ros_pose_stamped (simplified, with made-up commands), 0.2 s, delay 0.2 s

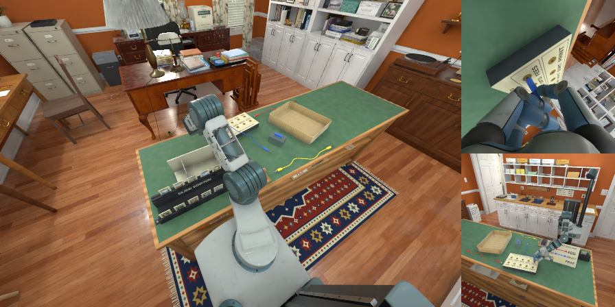R 710 -221 86, 35 -66 -66, 31 -59 75, 0, tips 0 19 132, 9 0 156, 0 -19 97, -10 0 156. Base. Head -30 50. Camera 7 125 754, 56 -32 -76, -49 -87 0
pose: {position: {x: 0.7102, y: -0.2215, z: 0.0859}, orientation: {x: 0.885, y: 0.218, z: 0.100, w: 0.400}}
gripper: {position: 0.0000}
thumb: {thumb_x: 0.0000, thumb_y: 0.0191, thumb_z: 0.1319}
index: {index_x: 0.0093, index_y: 0.0000, index_z: 0.1560}
middle: {middle_x: 0.0000, middle_y: -0.0193, middle_z: 0.0969}
ring: {ring_x: -0.0096, ring_y: 0.0000, ring_z: 0.1559}
base: {forward: 0.0000, left: 0.0000, turn_left: 0.000}
head: {pan: -0.516, tilt: 0.865}

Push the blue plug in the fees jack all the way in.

pose: {position: {x: 0.7092, y: -0.2209, z: 0.0709}, orientation: {x: 0.886, y: 0.220, z: 0.097, w: 0.396}}
thumb: {thumb_x: 0.0000, thumb_y: 0.0260, thumb_z: 0.1252}
index: {index_x: -0.0082, index_y: 0.0000, index_z: 0.1446}
middle: {middle_x: 0.0000, middle_y: -0.0235, middle_z: 0.0983}
ring: {ring_x: 0.0072, ring_y: 0.0000, ring_z: 0.1454}
base: {forward: 0.0001, left: 0.0000, turn_left: 0.001}
